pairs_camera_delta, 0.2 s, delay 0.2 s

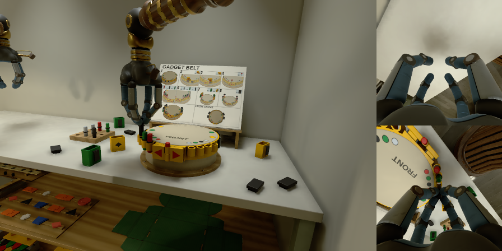R -152 -22 648, -5 97 25, -97 -10 20, 10, tips 0 -15 178, 15 0 178, 0 15 179, -15 0 179. L -891 -203 991, -4 97 24, 97 10 -21, 50, tips 0 35 179, 34 0 178, 0 -35 179, -35 0 179. Base. Camera 303, 4 -97 -25

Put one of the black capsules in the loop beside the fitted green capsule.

R: position x=+0 y=+21 z=+6 rotation rx=+0.1 ry=-0.1 rz=+0.3 grip=-10 thumb thumb_x=+0 thumb_y=+6 thumb_z=-3 index index_x=-8 index_y=+0 index_z=-4 middle middle_x=+0 middle_y=-9 middle_z=-5 ring ring_x=+9 ring_y=+1 ring_z=-5 | L: position x=+0 y=+0 z=+0 rotation rx=+0.0 ry=+0.0 rz=-0.1 grip=+1 thumb thumb_x=+0 thumb_y=+0 thumb_z=+0 index index_x=+0 index_y=+0 index_z=+0 middle middle_x=+0 middle_y=+0 middle_z=+0 ring ring_x=+0 ring_y=+0 ring_z=+0 | base forward=+0 left=+0 turn_left=+0.0
